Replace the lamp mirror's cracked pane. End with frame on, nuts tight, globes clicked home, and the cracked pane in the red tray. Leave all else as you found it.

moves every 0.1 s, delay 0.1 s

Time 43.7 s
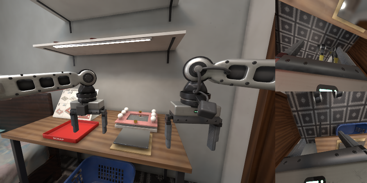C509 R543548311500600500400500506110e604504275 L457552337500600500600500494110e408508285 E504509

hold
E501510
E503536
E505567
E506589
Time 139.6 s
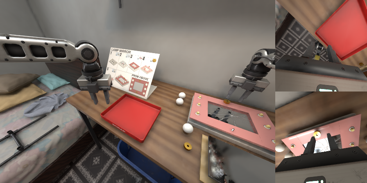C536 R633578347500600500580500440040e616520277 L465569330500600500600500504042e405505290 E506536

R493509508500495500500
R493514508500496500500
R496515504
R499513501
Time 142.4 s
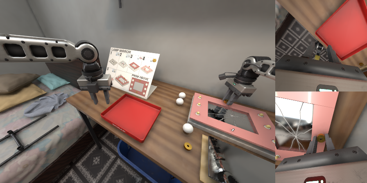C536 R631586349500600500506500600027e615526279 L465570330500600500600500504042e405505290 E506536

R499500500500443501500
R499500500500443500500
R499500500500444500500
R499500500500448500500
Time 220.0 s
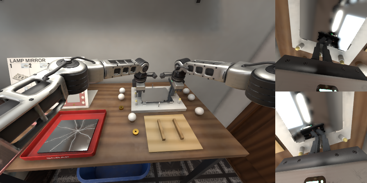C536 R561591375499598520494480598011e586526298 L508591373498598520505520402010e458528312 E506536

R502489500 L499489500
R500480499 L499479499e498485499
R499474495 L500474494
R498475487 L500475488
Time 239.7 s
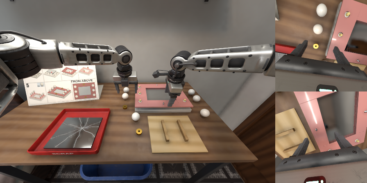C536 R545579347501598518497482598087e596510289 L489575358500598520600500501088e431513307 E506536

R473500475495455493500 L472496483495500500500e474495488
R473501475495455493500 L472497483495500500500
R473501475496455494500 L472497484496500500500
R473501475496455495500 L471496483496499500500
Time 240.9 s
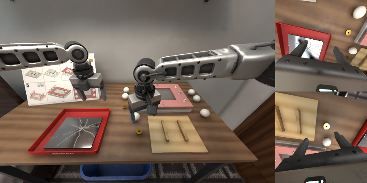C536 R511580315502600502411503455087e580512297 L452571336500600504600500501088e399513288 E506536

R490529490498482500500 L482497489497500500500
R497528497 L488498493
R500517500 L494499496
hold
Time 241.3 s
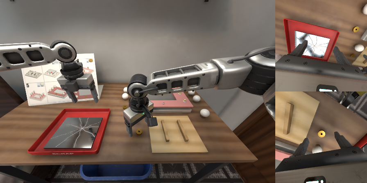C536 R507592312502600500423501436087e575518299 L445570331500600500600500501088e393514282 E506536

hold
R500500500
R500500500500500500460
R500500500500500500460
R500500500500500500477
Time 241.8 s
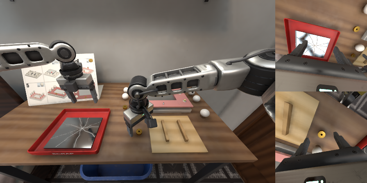C536 R507592312502600500423501436066e575519300 L445570331500600500600500501088e393514281 E506536

hold
hold
hold
R500501500
R500508499500496501500
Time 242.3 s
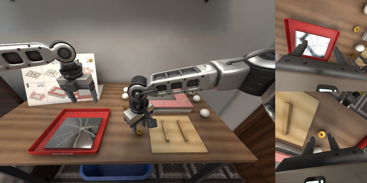C536 R507592312502600500423501436043e575519300 L445570331500600500600500501088e393514281 E506536

R500515498500492501500
R501516498
R500513499
R500508500
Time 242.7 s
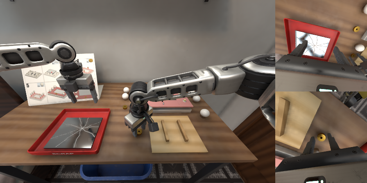C536 R507597311501600500428501431043e575522300 L445570331500600500600500501088e393514281 E506536

hold
R500500500
hold
R500500500500500500473
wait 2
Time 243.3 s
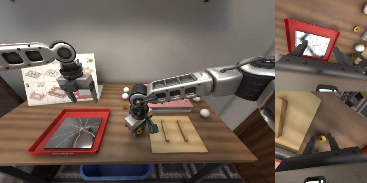C536 R507599311501600500428501431031e575523300 L445570331500600500600500501088e393514281 E506536

hold
R500497500
R500487500
R500475500
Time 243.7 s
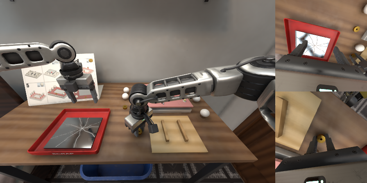C536 R507598311501600500428501431027e575523300 L445570331500600500600500501088e393514281 E506536

R500465500
R502463503500501500500
R511471511500505500500
R521483521500509500500e516489493
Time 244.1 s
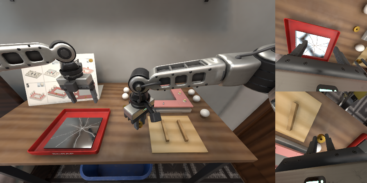C536 R508584312501600500427501432027e577516299 L445570331500600500600500501088e393514281 E506536

R530492531500513500500
R535498537500517500500
R538501540500518500500
R539501540500517500500
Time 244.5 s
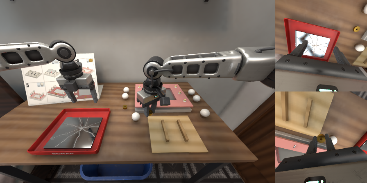C536 R521581326500600500414500449027e585514296 L445569331500600500600500501088e393514281 E506536

R539501539501517500500
R537501538501517500500
R531500532501514499500
R523500523500511499500
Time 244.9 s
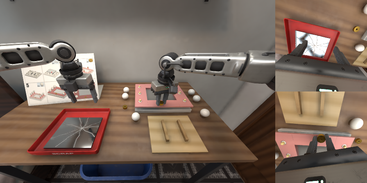C536 R537581342500600500404500471027e590517294 L445569331500600500600500501088e393514281 E506535

R512500512
R503500504500502500500
hold
hold
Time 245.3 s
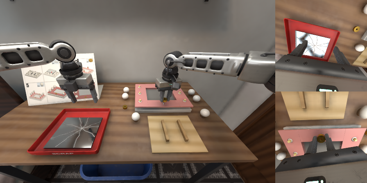C536 R542581347501600500402501479027e590518295 L445569331500600500600500501088e393514281 E506536

R500500500
hold
R500500500500497500500
R500501500500493500500
R500501500500491500500
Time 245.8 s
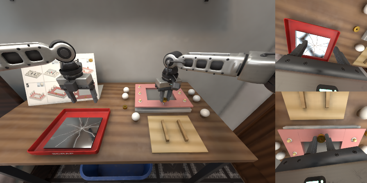C536 R542581347501600500403501476027e590518295 L445569331500600500600500501088e393514281 E506536

R500501500500490500500
R500501499500489500500
R500501499500489500500
R500501500500489500500
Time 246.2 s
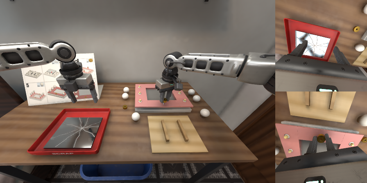C536 R542582347501600500408501461027e591519295 L445569331500600500600500501088e393514281 E506536

R500501500500489500500e499497500
R500502500500490500500
R500502500500491500500
R500503500500493500500
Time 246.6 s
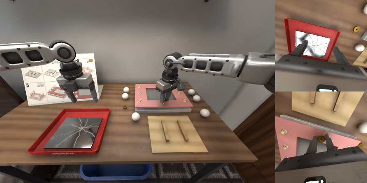C536 R542582347501600500415501447027e591518295 L445569331500600500600500501088e393514281 E506536

R500505500
R500506500
R500506500
R500505500
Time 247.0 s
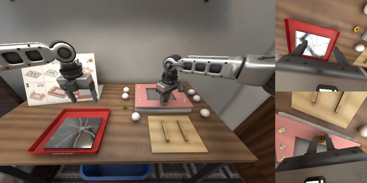C536 R542584347501600500417501443027e591520295 L445569331500600500600500501088e393514281 E506536

hold
hold
R500501500500523500500
R500501500500546500500
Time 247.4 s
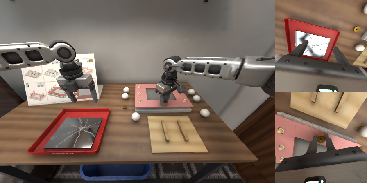C536 R542585347501600500416500446027e591520295 L445569331500600500600500501088e393514281 E506536

R500501500501555500500
R501501500501556500500
R501501500500557500500e499494499
R501501500500557500500
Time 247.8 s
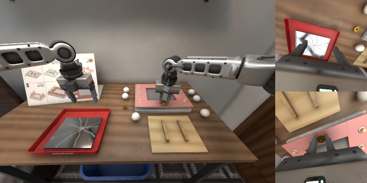C536 R542585347500600500403500524027e590519295 L445569331500600500600500501088e393514281 E506536

R501501500500556500500
R501501500500556500500
R501501500501557500500e499493499
R501501500501557500500
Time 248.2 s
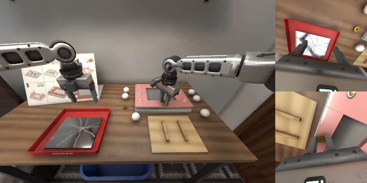C536 R541585347500600500453500588027e590517295 L445570331500600500600500501088e393514281 E506536

R501501499500556500500
R501501499500556500500
R501501499500556500500e496491499 L500500500
R501501499500557500500
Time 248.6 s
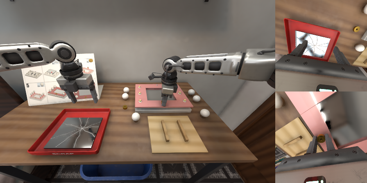C536 R541586347500600500533500594027e589515295 L445570331500600500600500501088e393514281 E506535

R501501499500557500500
R501501499500556500500
R501501499500556500500
R501501499500556499500
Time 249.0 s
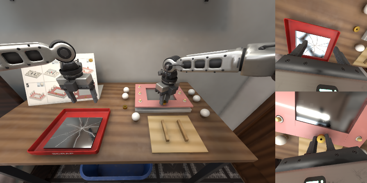C536 R541585347500600501592500539027e587511294 L445569331500600500600500501088e393514281 E506536

R501501498500556500500e494489499
R501501498500557500500
R501501498499557500500
R501501498499556500500e498500501
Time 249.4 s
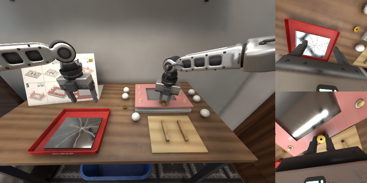C536 R542586347500600501590501457027e585507294 L445570331500600500600500501088e393514281 E506536

R500501499499556500500
R500501499499556500500e501502500
R500501499500556500500
R500501499500557500500
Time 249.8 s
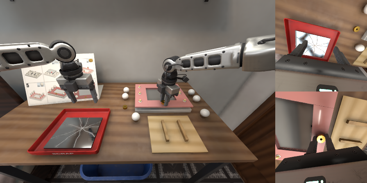C536 R542586347500600500529500404027e584507294 L445570331500600500600500501088e393514281 E506535

R500501499500557500500
R500501499500553500500
R500501499500533500500
R500501499500512500500
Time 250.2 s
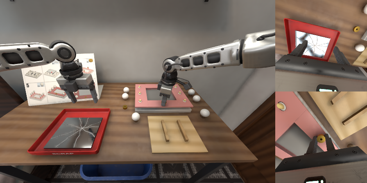C536 R542586347500600500454501411027e582504293 L445570331500600500600500501088e393514281 E506536

hold
hold
R500501500500499500511
hold
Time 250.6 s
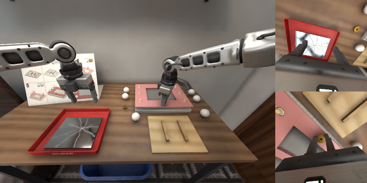C536 R542586347500600500450500414027e582503293 L445570331500600500600500501088e393514281 E506536

hold
hold
R500499500500496500500
R500499500500477500500
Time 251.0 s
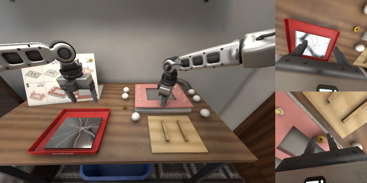C536 R542586347500600500451500413038e582504293 L445570331500600500600500501088e393514281 E506536

R500500500500457500500
R500500500500447500500
R500500500500445500500
R500500500500445500500
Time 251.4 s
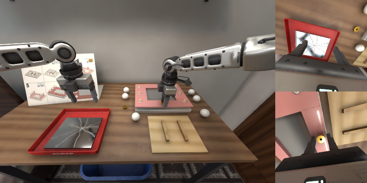C536 R542586347500600500511500401038e584506294 L445570331500600500600500501088e393514281 E506536

R500500500500445500500
R500500500500445500500
R500500500500445500500
R500500500500445499500
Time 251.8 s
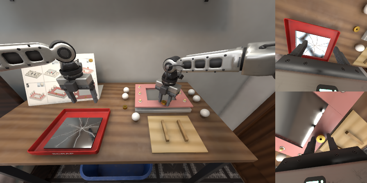C536 R542586347500600500580500440038e587510294 L445570331500600500600500501088e393514281 E506536

R500500500500445500500
R500500500500444500500e503505500
R500500500500444500500
R500500500500445500500
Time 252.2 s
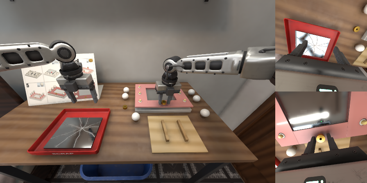C536 R542586347500600500598500518038e588513294 L445570331500600500600500501088e393514281 E506536

R500500500500445500500
R500500501500445500500
R500500500500445500500
R501500500500445499500e501502500
